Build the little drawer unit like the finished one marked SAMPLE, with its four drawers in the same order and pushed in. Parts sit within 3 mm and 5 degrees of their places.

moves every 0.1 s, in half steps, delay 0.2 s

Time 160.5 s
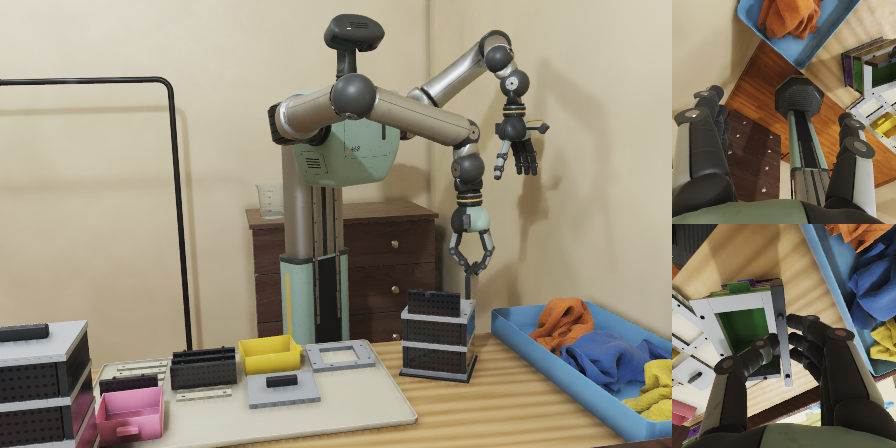C510 R574591617505600498593495464007t500487644i523511646m500511646r477512646e505488600 L615539678499600499428499431126t500576645i523426647m500426647r477426647e618449752

hold
R497498501
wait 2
R496498500
R494498499
hold
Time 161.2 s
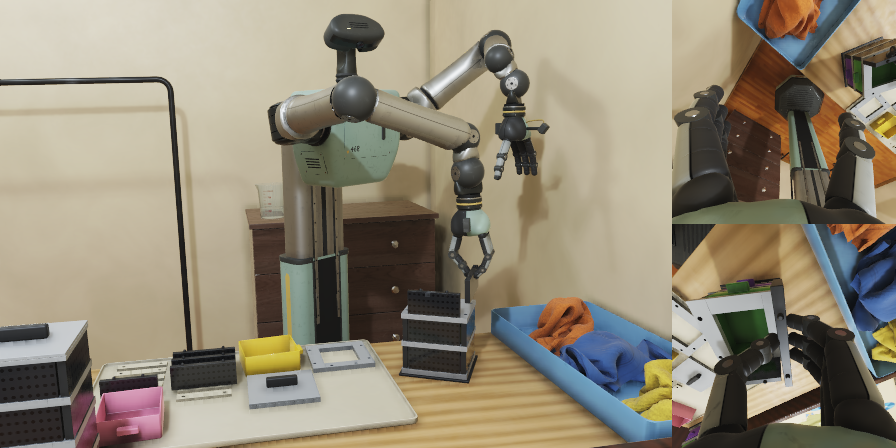C510 R574592617505600498593495464007t500487644i523511646m500511646r477512646e505489600 L615539678499600499428499431126t500576645i523426647m500426647r477426647e618449752

hold
hold
R493508492
R487518482
R484520479503500499500
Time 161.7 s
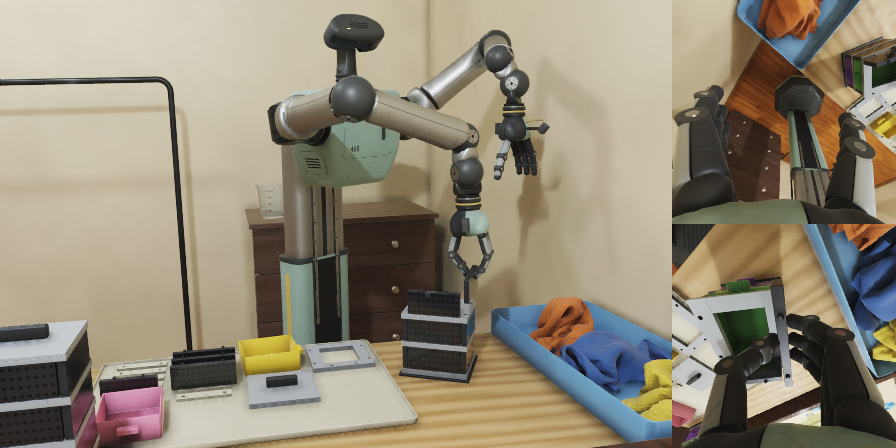C510 R574592617505600498593495464007t500487644i523511646m500511646r477512646e505489600 L615539678499600499428499431126t500576645i523426647m500426647r477426647e618449752

R488514483
R491512491
R494512499
R499512502
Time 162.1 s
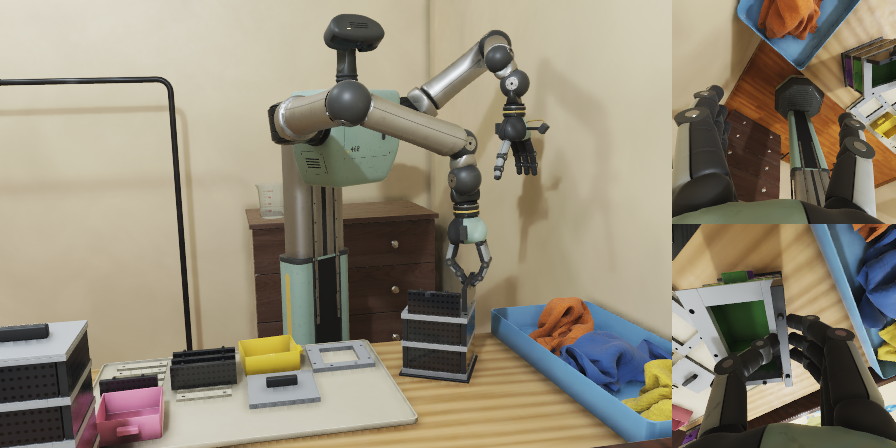C510 R571596612505600500593495464007t500487644i523511646m500511646r477512646e502492598 L615539678499600499428499431126t500576645i523426647m500426647r477426647e618449752

R499510502
R499506502
hold
hold
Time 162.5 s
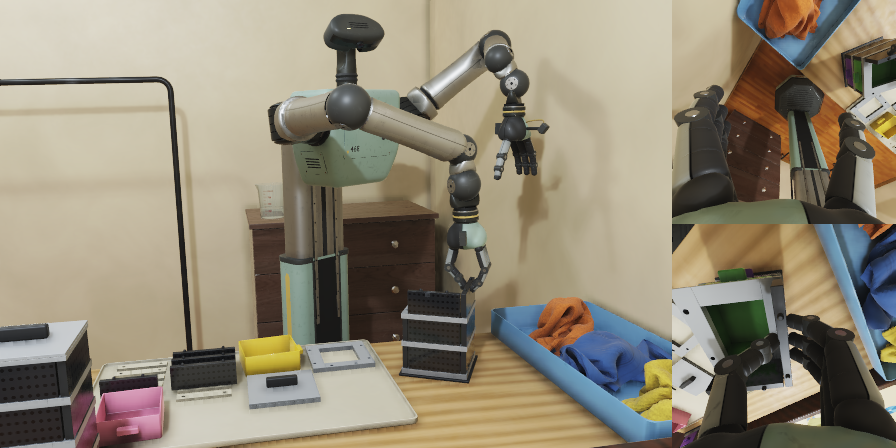C510 R571598612505600500593495464007t500487644i523511646m500511646r477512646e502494598 L615539678499600499428499431126t500576645i523426647m500426647r477426647e618449752

hold
R497498501t500508497i500495498m500494498r500495498
R497496501t500501500i500499500m500499500r500499500
Rt500499500i500501500m500501500r500501500
hold
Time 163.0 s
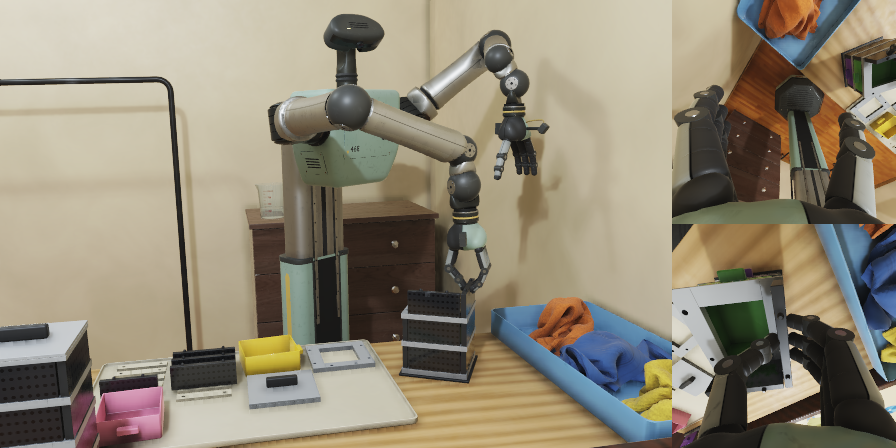C510 R571599612505600499593495464007t500487644i523511646m500511646r477512646e503494598 L615539678499600499428499431126t500576645i523426647m500426647r477426647e618449752

Rt500500499i500501500m500501500r500501500
Rt500499500i500501500m500501500r500501500
Rt500495500i500505500m500506500r500505500
Rt500492500i500507500m500507500r500506500
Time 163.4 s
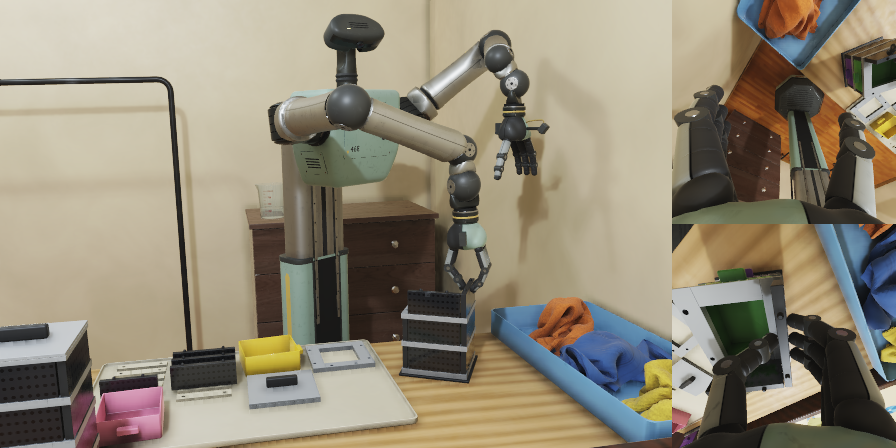C510 R571599612505600500593495464011t500485645i523512647m500513647r477513646e502494598 L615539678499600499428499431126t500576645i523426647m500426647r477426647e618449752

Rt500494500
Rt500497500
Rt500501500i500499500m500499500r500499500
R497486501r500499500
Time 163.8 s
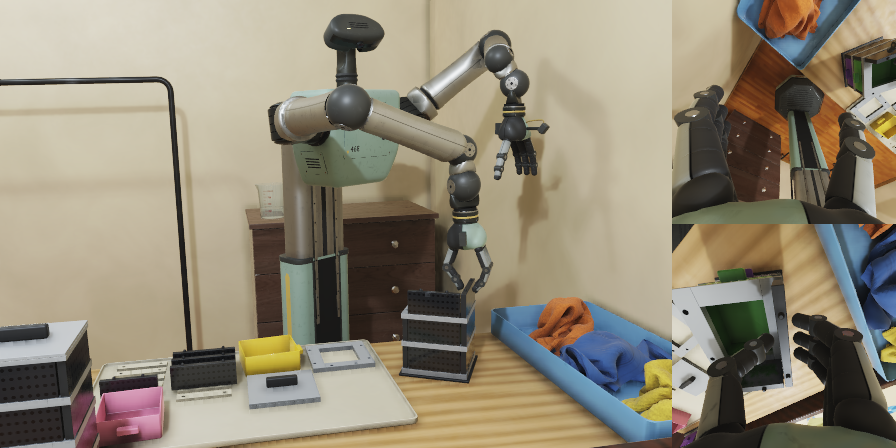C510 R571599612505600500593495464023t500479645i523518647m500519647r477519646e502494598 L615539678499600499428499431126t500576645i523426647m500426647r477426647e618449752

R496468500t500506498i500496499m500496499r500497499
R480450499500494500500t500502500i500499500m500498500r500499500e480468495
R457440496500486500500t500503499i500498499m500498499r500498499e461456489
R436438493500476500500t500498501i500501500m500501500r500501501
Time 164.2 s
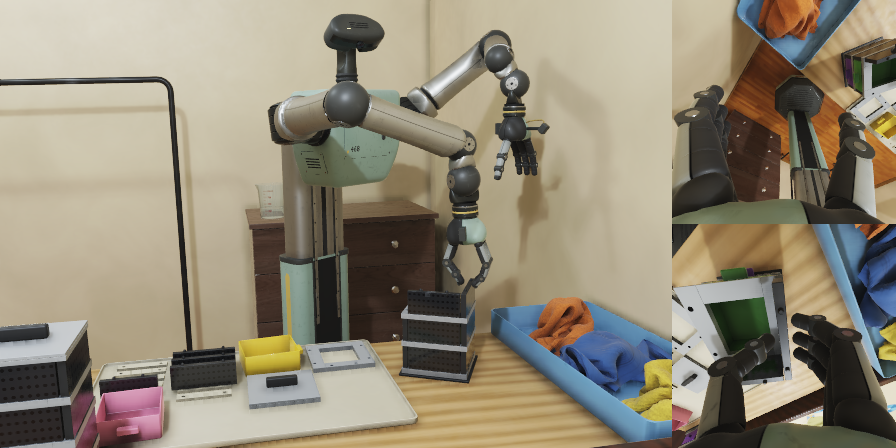C510 R571594612505600500593495464018t500481644i523517646m500517647r477517646e501492598 L615539678499600499428499431126t500576645i523426647m500426647r477426647e618449752

R425444489499468502500t500500501m500501500r500500501
R417464488501464503500
R412486488501462503500
R408508488499462502500
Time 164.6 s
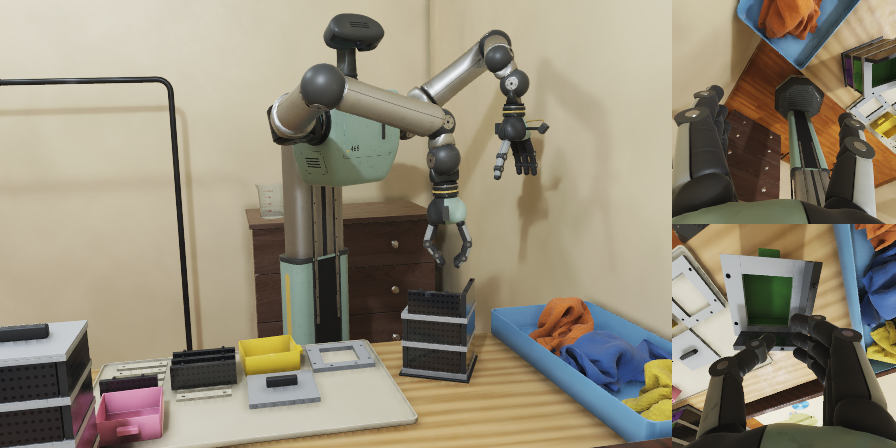C510 R557582610505600500598495483018t500481645i523517646m500517646r477518647e489483595 L614539678499600499428499431126t500576645i523426647m500426647r477426647e618449752

R404524486499462502500e419504488
R403530485499462502500
R404530486499462502500
R402532487499462502500
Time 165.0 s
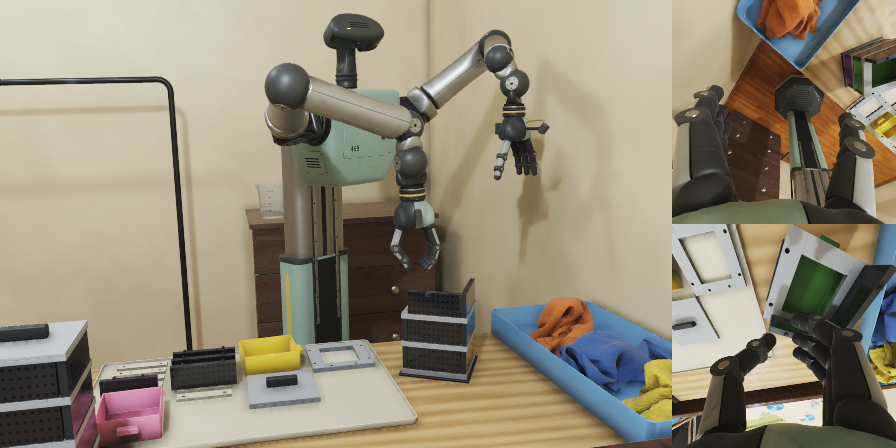C510 R537585607504600501599496512018t500482645i523517646m500517646r477517647e471482591 L615539678499600500428499431126t500576645i523426647m500426647r477426647e618449752

R403532488499462502500
R403532488499462502500
R403530488499462502500e405540515
R402530487499462502500
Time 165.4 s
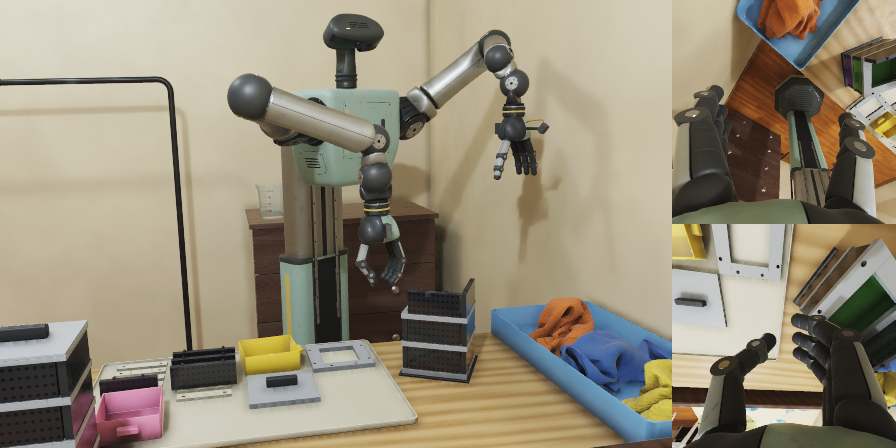C510 R516592604503600502592496539018t500482645i523517646m500517646r477517647e451487591 L614539678499600499428499431126t500576645i523426647m500426647r477426647e618449752

R403532488499462502500
R403532488499462502500
R405530488499462502500
R403530488497462501500
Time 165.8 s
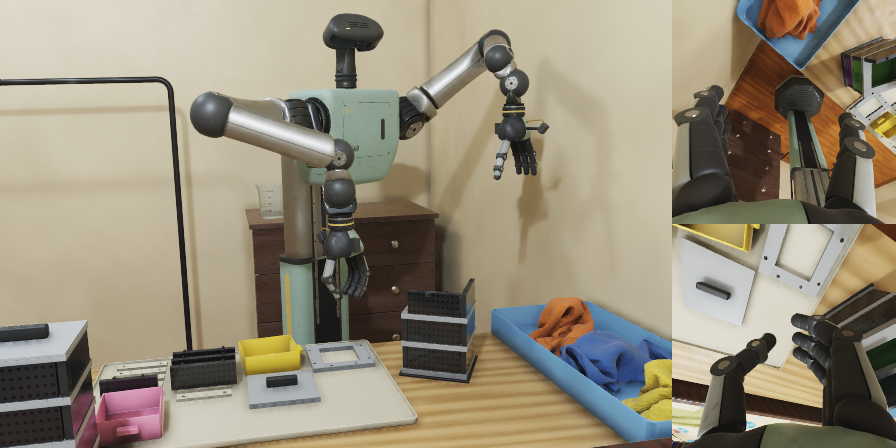C510 R495599600502600503577497563018t500482645i523517646m500517646r477517647e430495596 L614539678499600499428499431126t500576645i523426647m500426647r477426647e618449752

R403530488497462501500
R403530488499462502500
R403530488499460502500e434518561 Le500500496
R403528488497460501500
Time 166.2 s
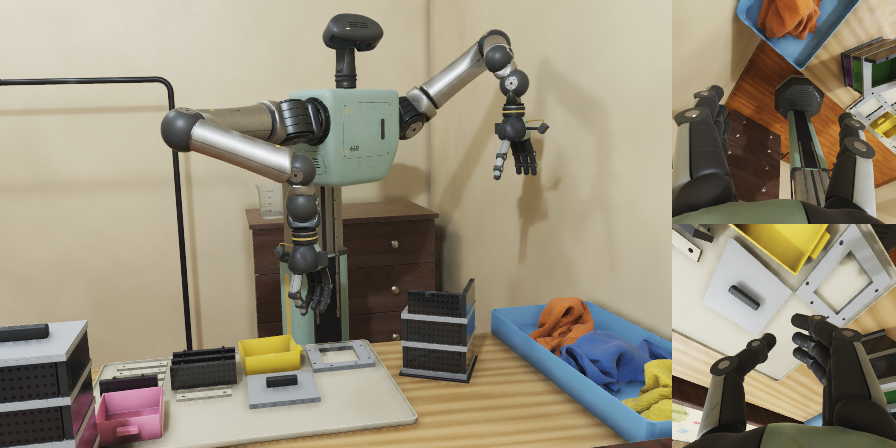C510 R474606597501600502556497582018t500482645i523517646m500517646r477517647e410503608 L614539678499600500428499431126t500576645i523426647m500426647r477426647e618449752

R401528488497462501500
R403524488498462499500
R403522488497462501500
R402522487497460501500
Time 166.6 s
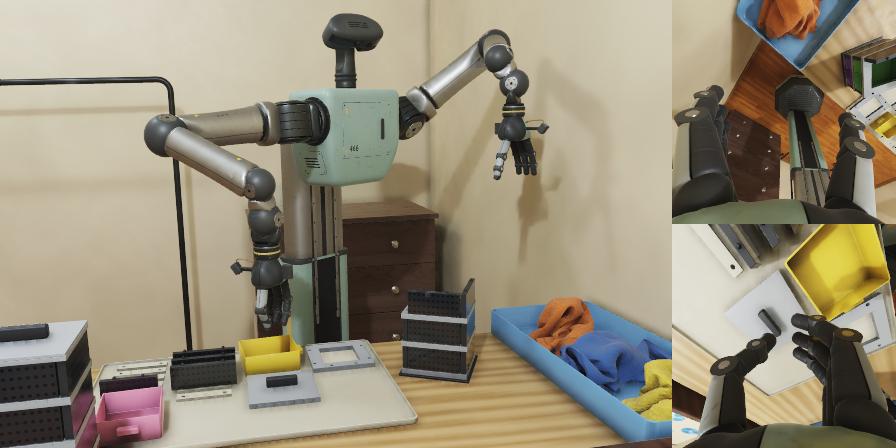C510 R456612594501600502534498594018t500482645i523517646m500517646r477517647e396506622 L614539678499600500428499431126t500576645i523426647m500426647r477426647e618449752

R403520488497460501500
R401518488498462499500e476498544
R401516488498462499500e481502538
R413516490497470501500e487498527
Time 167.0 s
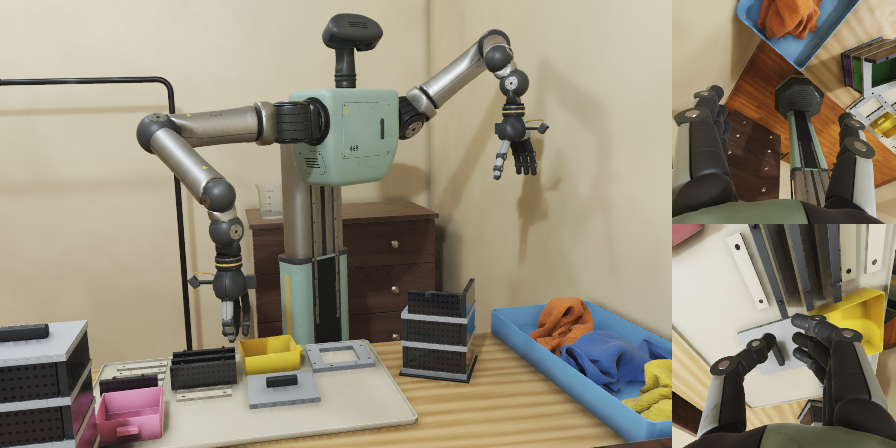C510 R432617591501600501503499600018t500482645i523517646m500517646r477517647e389506633 L614539678499600500428499431126t500576645i523426647m500426647r477426647e618449751

R428516491497480501500e495496511
R453522495500490500500
R479526498500496500500
R496520503
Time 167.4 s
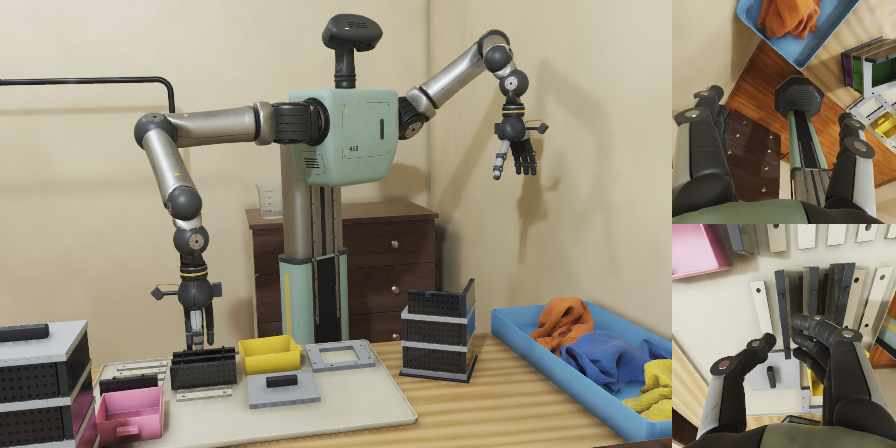C510 R414621588501600500483500599018t500482645i523517646m500517646r477517647e385505640 L614539678499600500428499431126t500576645i523426647m500426647r477426647e618449751

R501508503
hold
hold
hold
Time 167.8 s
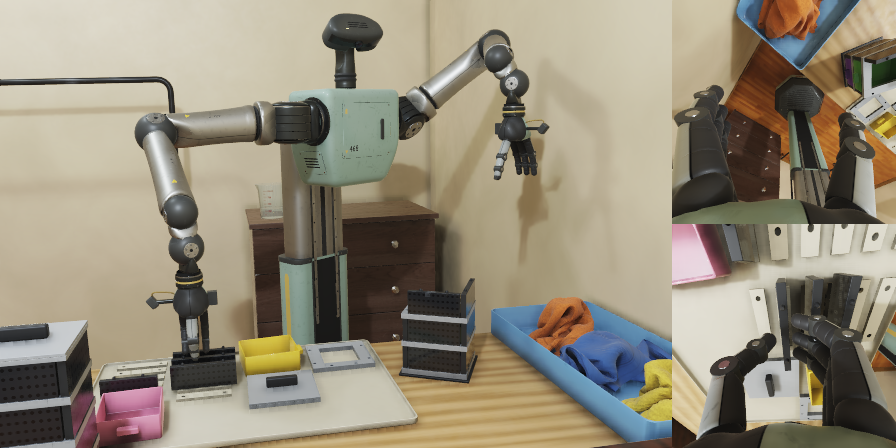C510 R413625588501600501482500598018t500482645i523517646m500517646r477517647e386505638 L614539678499600500428499431126t500576645i523426647m500426647r477426647e618449751

hold
R501498503
R503498504
hold
hold
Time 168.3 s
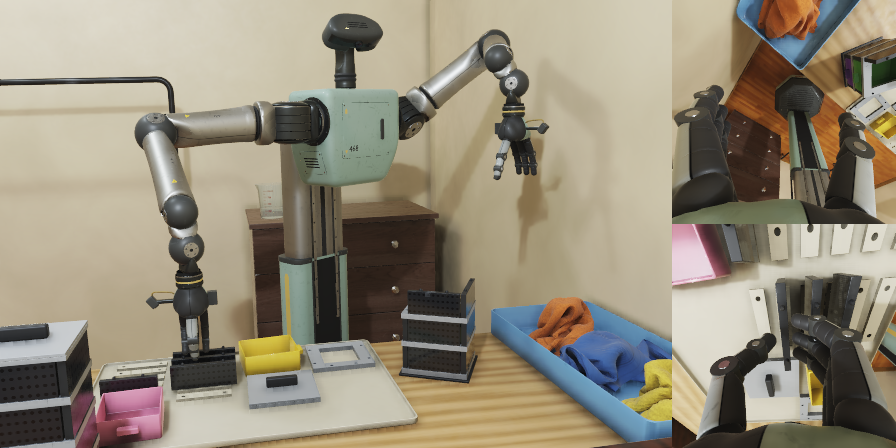C510 R413625588501600500483500598018t500482645i523517646m500517646r477517647e386505638 L614539678499600500428499431126t500576645i523426647m500426647r477426647e618449751

R501512503
R501528503501500503500
R501534503
R501530503t500502499i500499500m500499500r500497499
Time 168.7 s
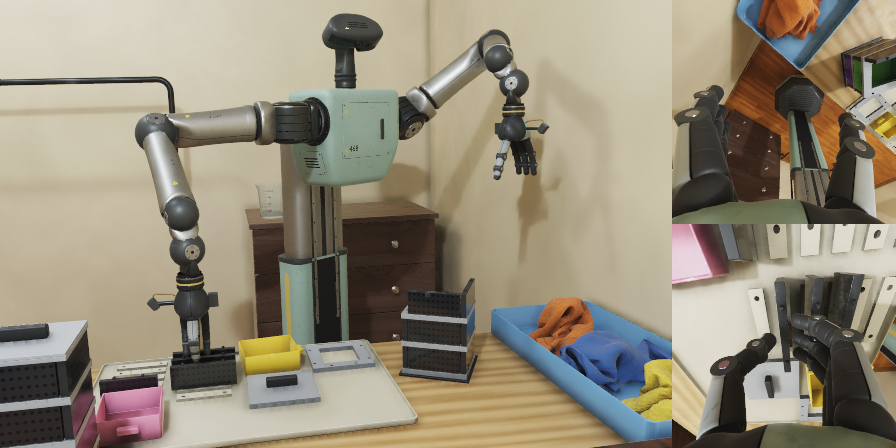C510 R413626588501600500483500598018t500482645i523517646m500517646r477517647e386505637 L614539678499600500428499431126t500576645i523426647m500426647r477426647e618449751

R501518503t500506499i500496500m500495500r500494499
R501508503t500505500r500494500e507494486
Rt500505500i500496500m500495500r500495500
Rt500499500i500496500m500495500r500501500
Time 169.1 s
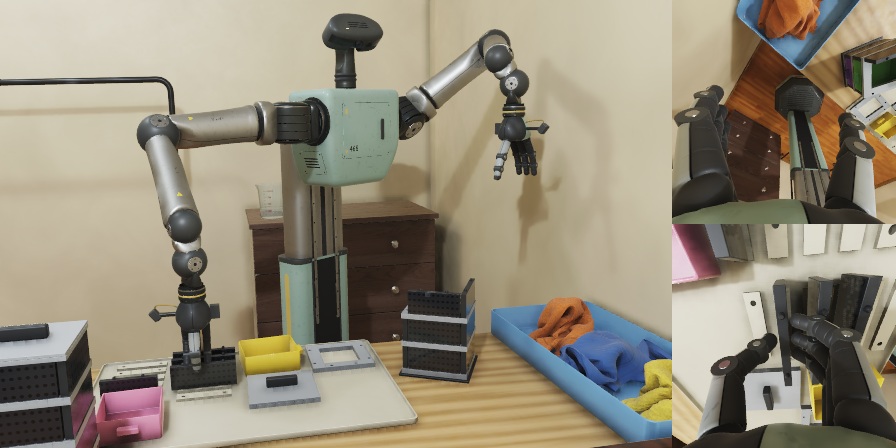C510 R414633588500600501483499598014t500484645i523515646m500515647r477514646e389506632 L614539677499600500428499431126t500576645i523426647m500426647r477426647e618449751

Rt500504499i500499500m500498500r500497499
Rt500513494i500495498m500494497r500493497
R499496502t500522490i500491496m500491496r500488496
R499482502t500521490
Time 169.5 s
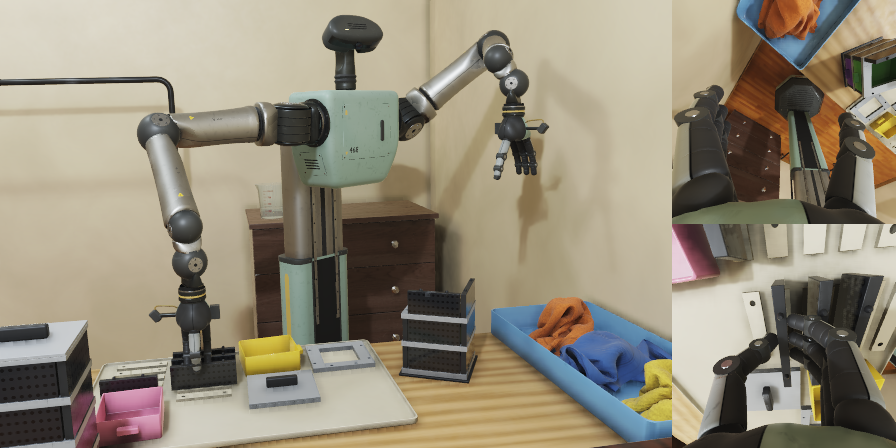C510 R414633588500600501483499598009t500485645i523513647m500512647r477512647e389505631 L614539678499600500428499431126t500576645i523426647m500426647r477426647e618449752

R501468503i500490496m500490496
R500462504t500518491i500491496r500488495
R500466504t500517492r500489496
R498478504t500516492i500491497m500491496
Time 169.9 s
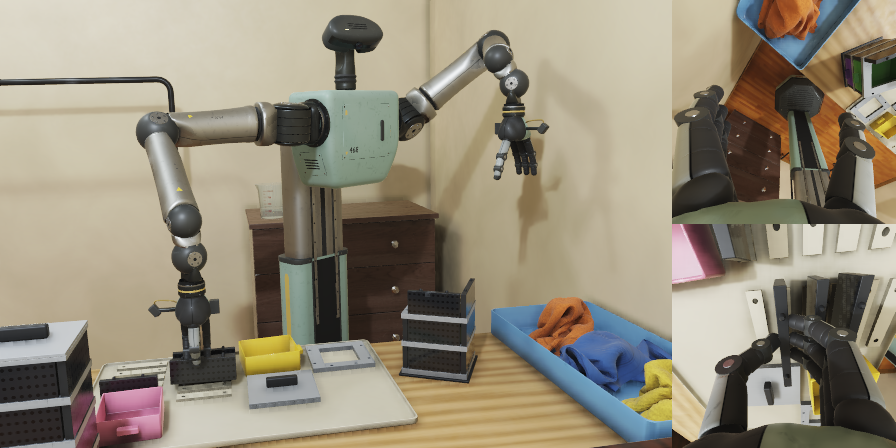C510 R414630588500600501483499598007t500488644i523512646m500512646r477512647e388504633 L614539678499600500428499431126t500576645i523426647m500426647r477426647e618449752

hold
Ri500492497
Rr500490496
R501496503t500515493
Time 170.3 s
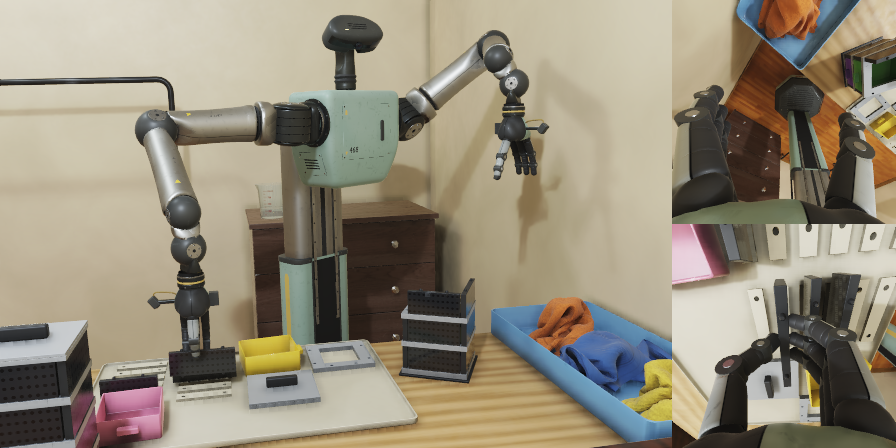C510 R413625588500600501483499598007t500488644i523512646m500512646r477512647e387503636 L614539678499600500428499431126t500576645i523426647m500426647r477426647e618449752

R507482504
R516466508498502499500
R536454513500514500500e492502521
R553448520500528500500
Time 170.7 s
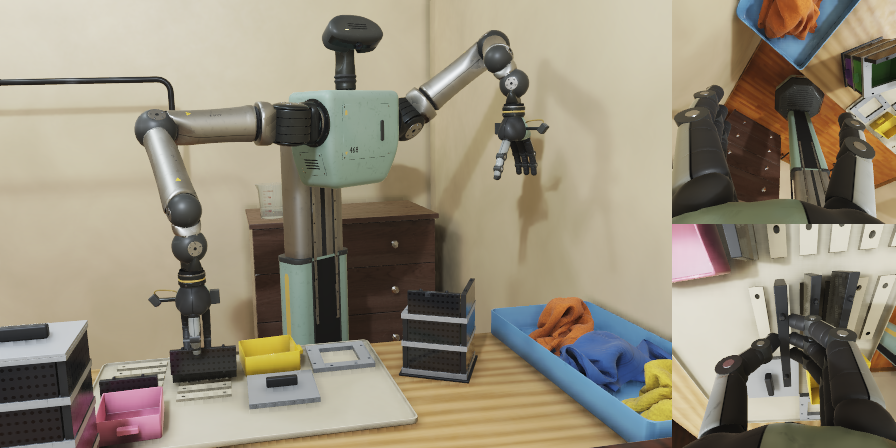C510 R415623588500600501483499598007t500488644i523512646m500512646r477512647e387503636 L614539678499600500428499431126t500576645i523426647m500426647r477426647e618449752

R564448519501536498500
R565452521503538499500
R569456523502538501500
R572460525502538501500
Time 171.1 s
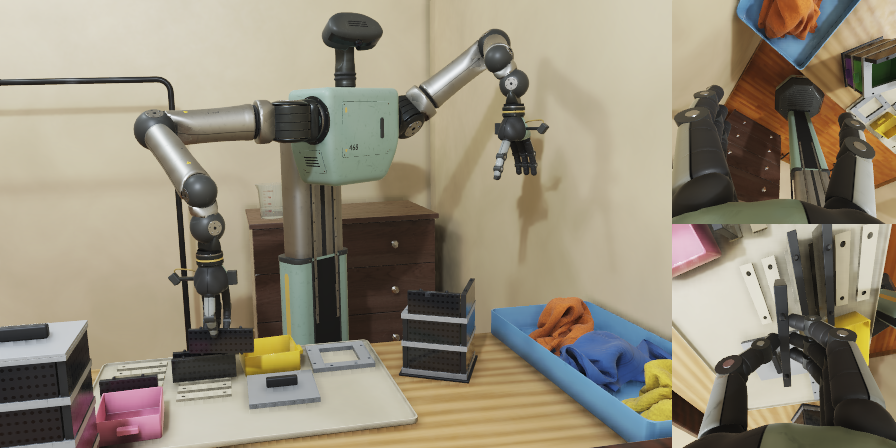C510 R426613592501600501504499600007t500488644i523512646m500512646r477512647e385503640 L614539678499600500428499431126t500576645i523426647m500426647r477426647e618448751

R575464524501538498500e513508473
R577466525501538498500e517502466
R577468525501538498500e524494456
R577466525501538498500e530488448
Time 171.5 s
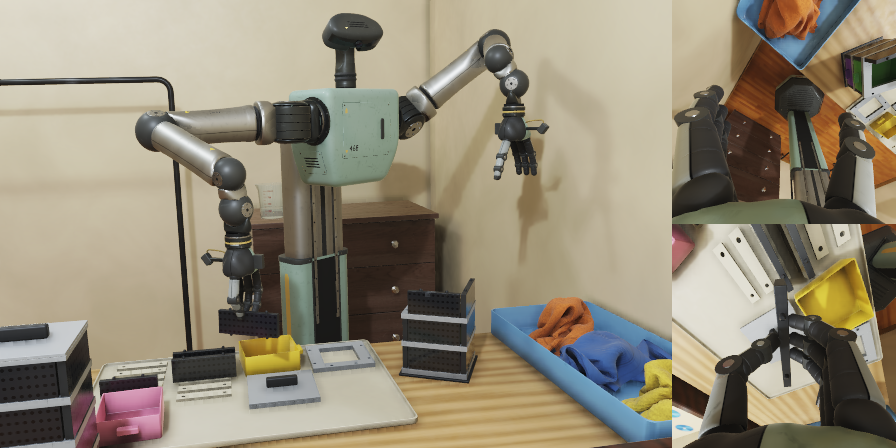C510 R442605596501600501531498595007t500488644i523512646m500512646r477512647e387504636 L614539678499600500428499431126t500576645i523426647m500426647r477426647e618449751

R575468524501538498500e533490447
R577468525501538498500
R576468527501538498500
R576466527501540498500
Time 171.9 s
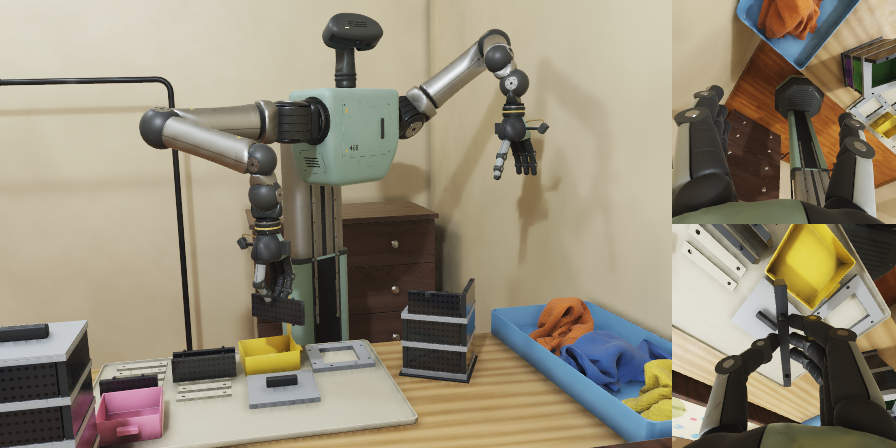C510 R459598601502600501557498582007t500488644i523512646m500512646r477512647e393502626 L614539678499600500428499431126t500576645i523426647m500426647r477426647e618449751

R577466525500540500500
R577468525500538500500
R579468526501538498500
R579468526501538498500
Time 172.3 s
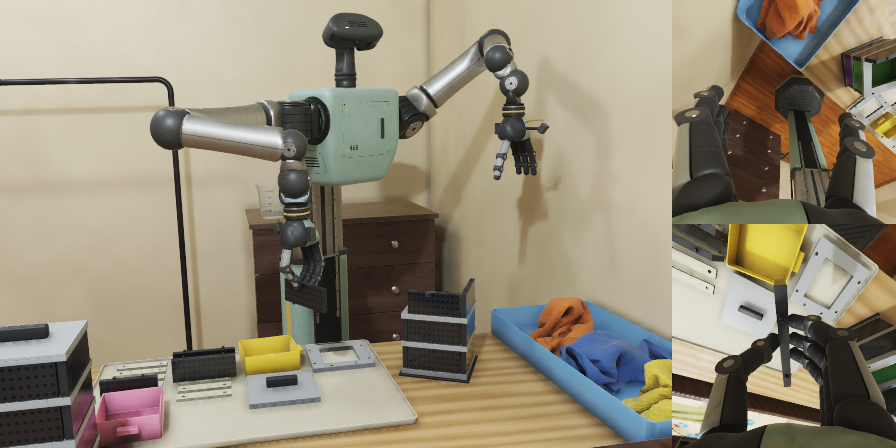C510 R475591606502600501578498563007t500488644i523512646m500512646r477512647e402502615 L614539678499600500428499431126t500576645i523426647m500426647r477426647e618448751

R576472527501538498500
R578476528501540498500e587480447 Le499500497
R579480526501540498500e591466452
R578484523500538500500e596458456
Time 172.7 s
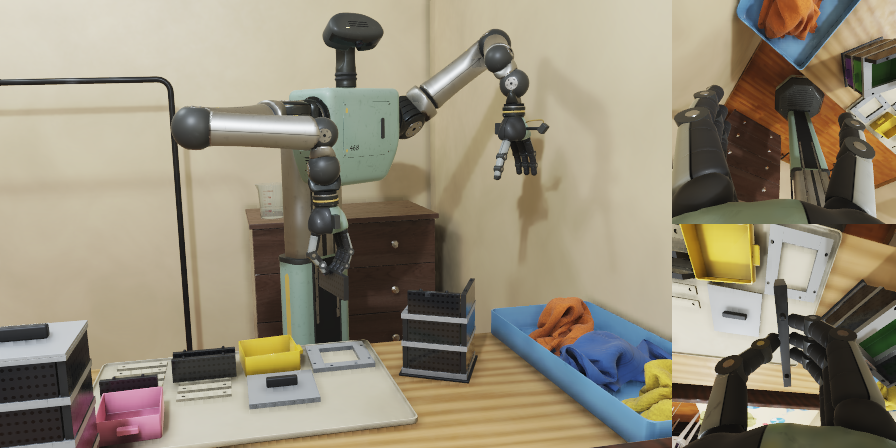C510 R492586611503600501592497539007t500488644i523512646m500512646r477512647e417502603 L614539678499600500428499431126t500576645i523426647m500426647r477426647e618448751

R578492528500538500500e606458463
R581498527501538498500e606454472
R579504526501538498500e607454482
R579508526499538497500e608466489
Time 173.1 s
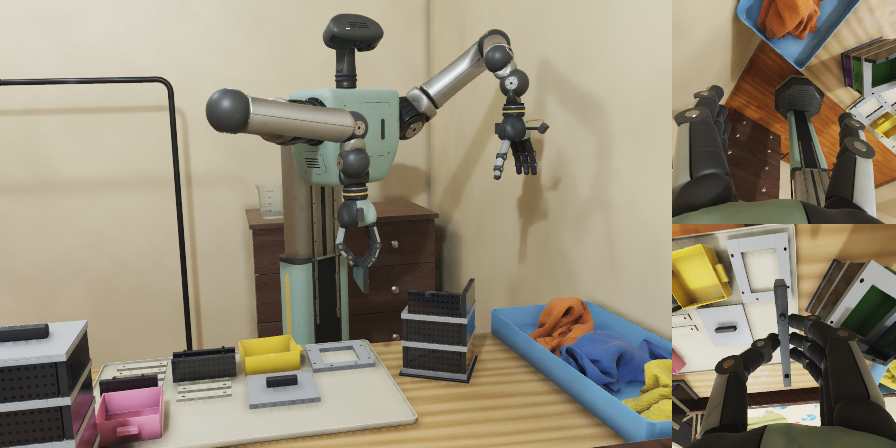C510 R509583616503600500599497511007t500488644i523512646m500512646r477512647e439494593 L614539678499600500428499431126t500576645i523426647m500426647r477426647e618449752

R581510527499538497500e610486495
R578512528501538498500e601500499
R571514524501534498500e589504504
R557518520498526499500
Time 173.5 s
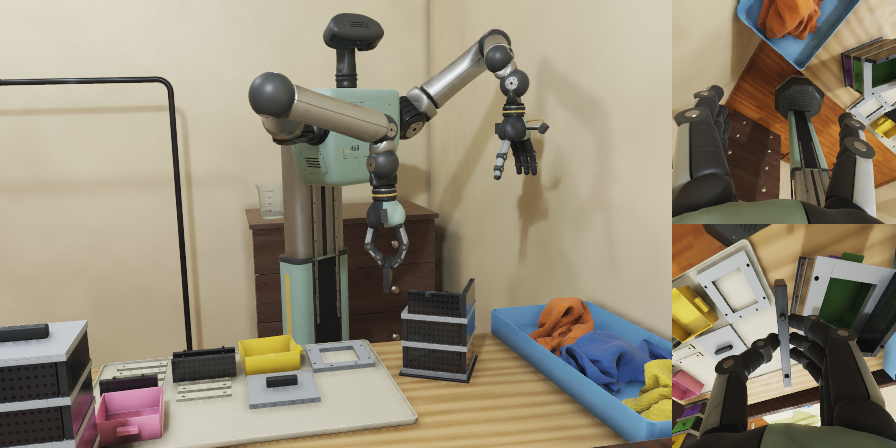C510 R526586622503600499599497483007t500488644i523512646m500512646r477512647e462486590 L615539678499600500428499431126t500576645i523426647m500426647r477426647e618448752

R535524511498516499500
R513526506
R501518503
hold
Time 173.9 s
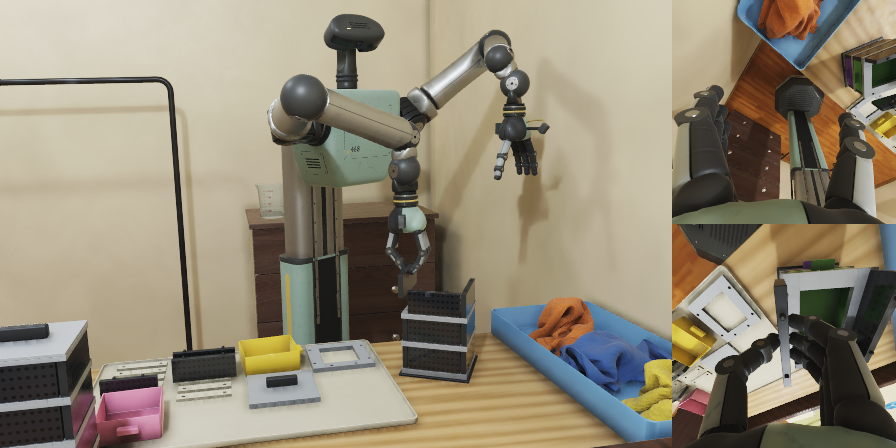C510 R537591625502600497594497467007t500488644i523512646m500512646r477512647e478488591 L615539678499600499428499431126t500576645i523426647m500426647r477426647e618449752

hold
hold
R503506499501500498500
R504514496
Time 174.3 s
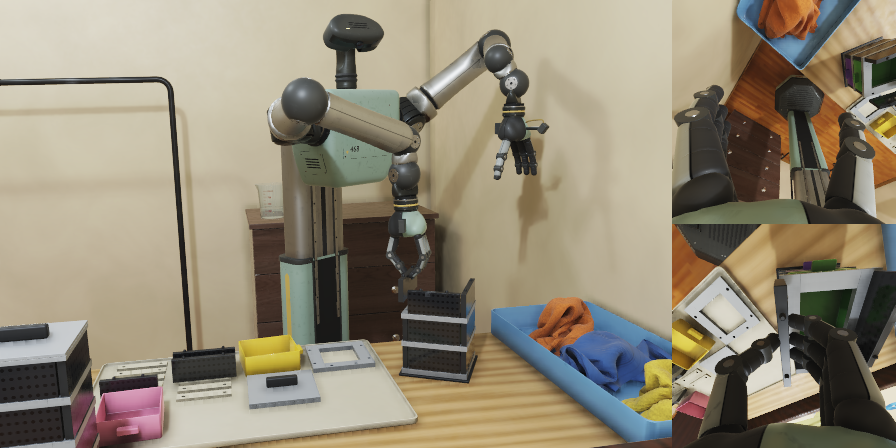C510 R537593625503600498594497467007t500488644i523512646m500512646r477512647e479490591 L614539678499600499428499431126t500576645i523426647m500426647r477426647e618449752

R505516494503498499500
R504512496
R501512498
R499512502t500514493i500492497r500489495
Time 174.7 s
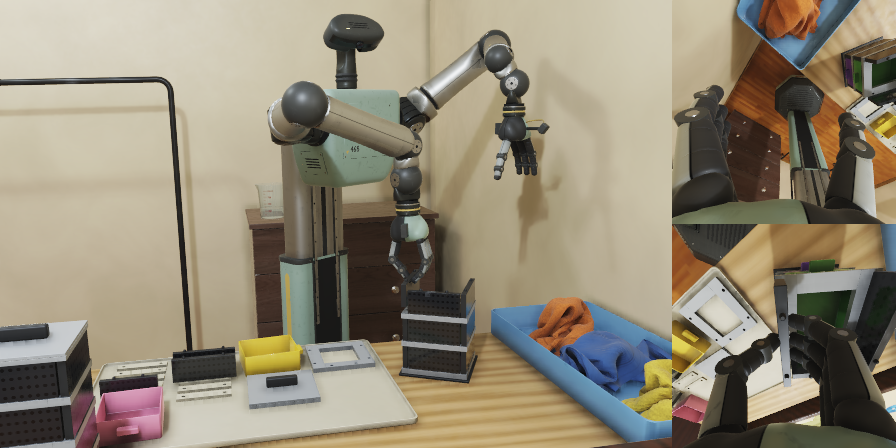C510 R539595624504600499595496468007t500488644i523512646m500512646r477512647e479492591 L615539678499600499428499431126t500576645i523426647m500426647r477426647e618449752

R499512502
R499510502
R499506502
Rt500516493
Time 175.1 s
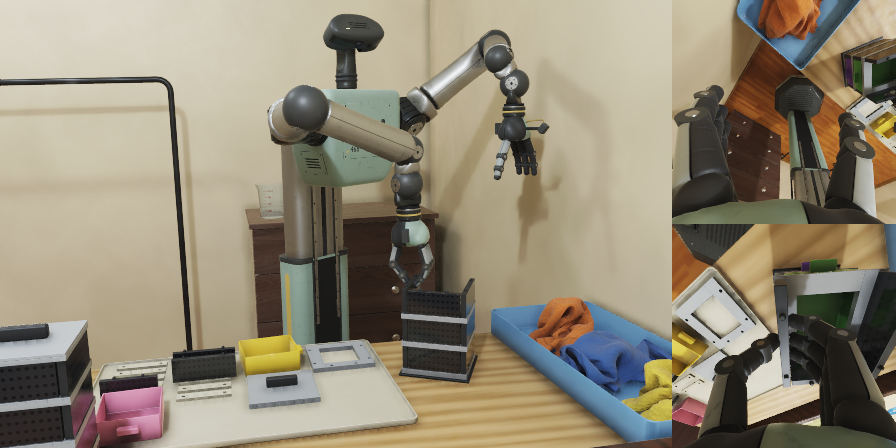C510 R539598624504600499595496468007t500487644i523512646m500512646r477511646e479494591 L615539678499600499428499431126t500576645i523426647m500426647r477426647e618449752

hold
Rt500517492i500491496m500491496r500489495
Rt500513494i500493497m500493497r500491496
R497498501t500505498i500498499m500498499r500497499
Rt500499500i500501500m500501500r500501500
hold
R499498502t500499500i500501500m500501500r500501500
Rt500499500i500501500m500501500
Rt500497500i500503500m500503500r500503500
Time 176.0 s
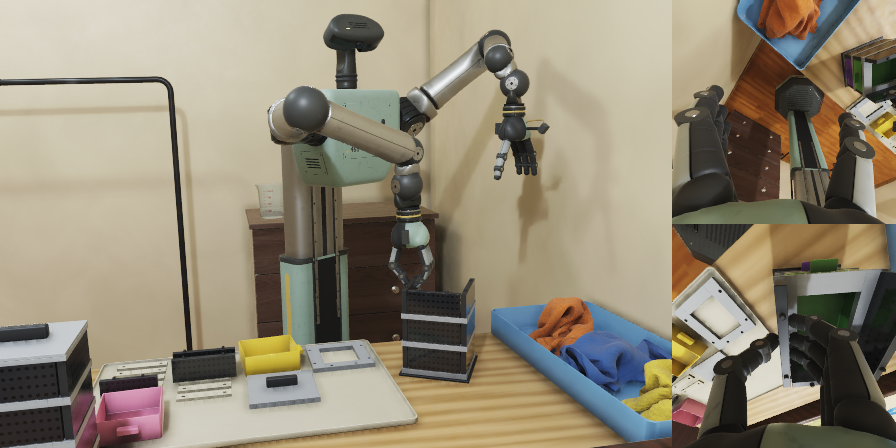C510 R539599624504600499595496468010t500486644i523514646m500513646r477512647e480494591 L615539678499600499428499431126t500576645i523426647m500426647r477426647e618449752

Rt500493500i500506500m500506500r500507500
Rt500493500i500505500
R497498501t500495500
hold
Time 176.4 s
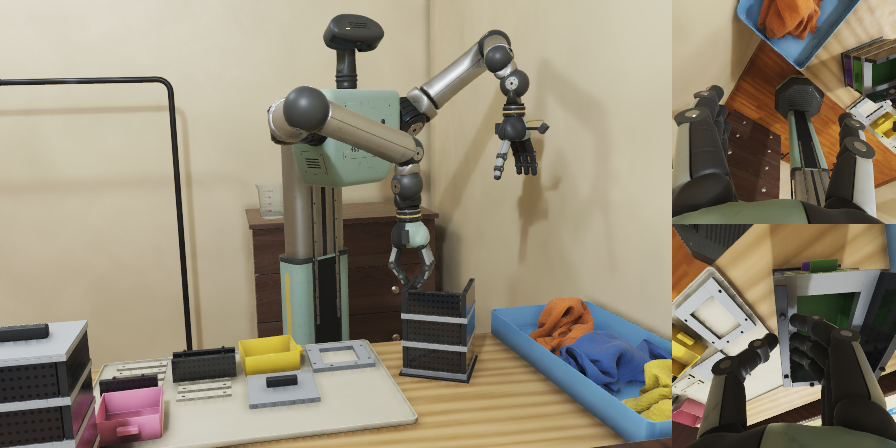C510 R539599624504600499595496468015t500483645i523516646m500516646r477515647e480494591 L615539678499600500428499431126t500576645i523426647m500426647r477426647e618449752

hold
hold
R496482503t500497500i500503500m500503500r500503500
R496462503
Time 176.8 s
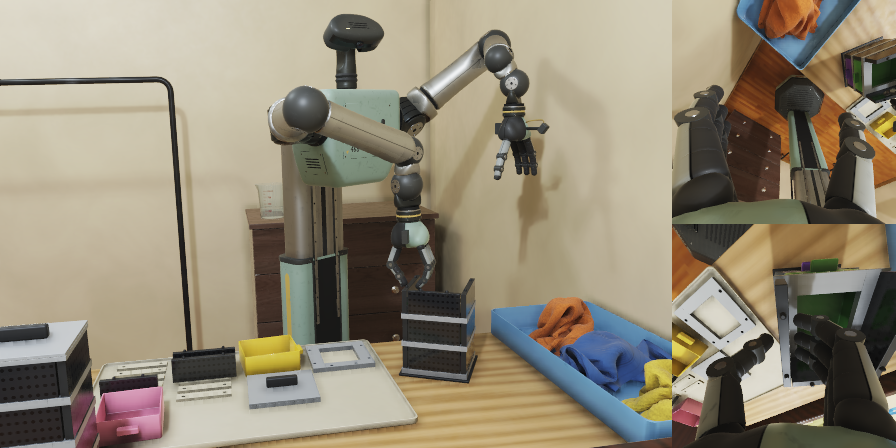C510 R539599624504600499595496468024t500478645i523520646m500520647r477520647e479494591 L615539678499600499428499431126t500576645i523426647m500426647r477426647e618449752

R495440502
R487430504e479454503
R469448504500492500500e468464502
R452480503501482503500
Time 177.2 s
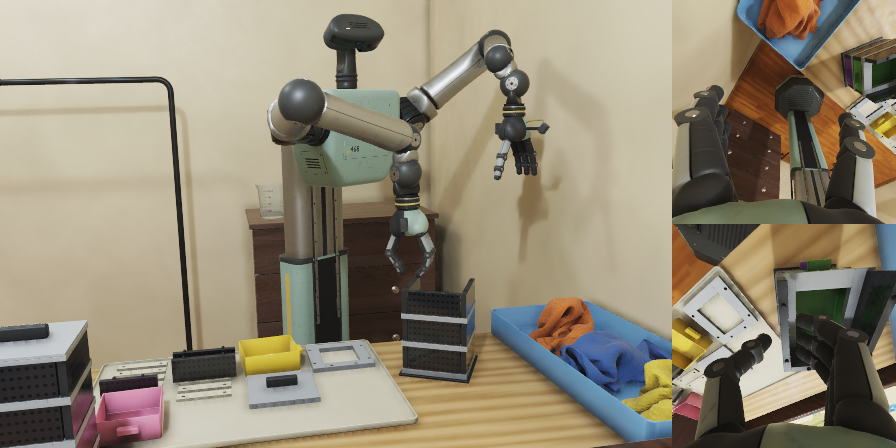C510 R538589624504600499595496468029t500476645i523522646m500522647r477522647e477490591 L615539678499600500428499431126t500576645i523426647m500426647r477426647e618449752

R436518504501478503500
R422546504501476503500
R415562504501474503500
R413566504499474502500
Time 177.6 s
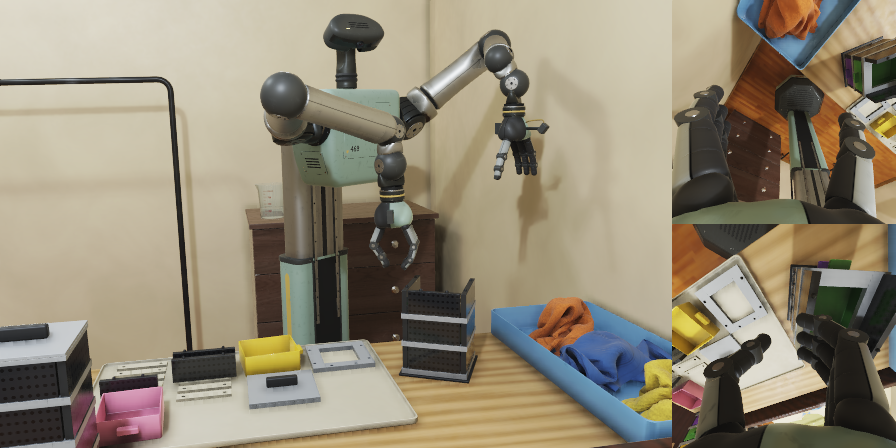C510 R527588624503600500598497480029t500476645i523522646m500522647r477523647e468487590 L615539678499600499428499431126t500576645i523426647m500426647r477426647e618449752

R412566505499474502500
R412564505499474502500
R411564507500476500500
R412560505499476502500e411550522
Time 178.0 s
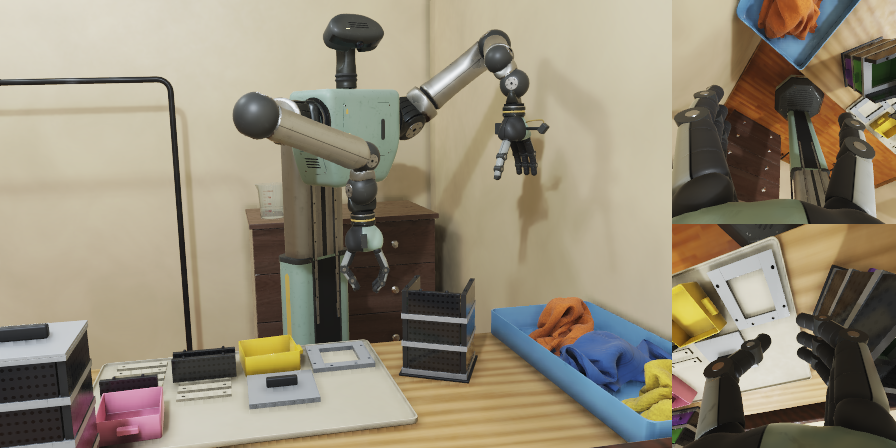C510 R508602625502600500600498500029t500476645i523522646m500522647r477523647e453496590 L614539678499600499428499431126t500576645i523426647m500426647r477426647e618449752

R410558506499474502500e405548533
R405556506501474503500e401538542
R403554505499480502500e402524549
R408548505500486500500e406508554
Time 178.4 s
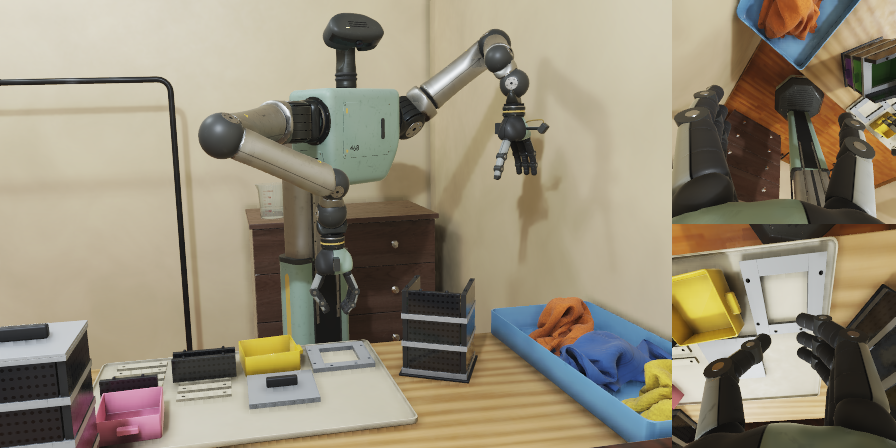C510 R489616626501600501598499518029t500476645i523522646m500522647r477523647e434507595 L614539678499600500428499431126t500576645i523426647m500426647r477426647e618448752

R419544506500492500500e424502549
R435542505
R463538502
R487532503
